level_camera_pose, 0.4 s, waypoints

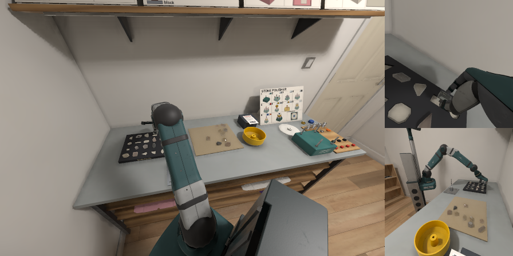R -276 622 732, -21 98 -3, -13 0 99, 6, tips 15 32 124, 15 63 126, 6 44 63. Base. Head -51 39. Camera 1443, 0 63 78, 100 0 0
R431656433479598497487500599006t500500500i500500500m500500500 B500500500 E500500

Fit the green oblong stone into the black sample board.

R429659433479598497485500599000t501509498i501492498
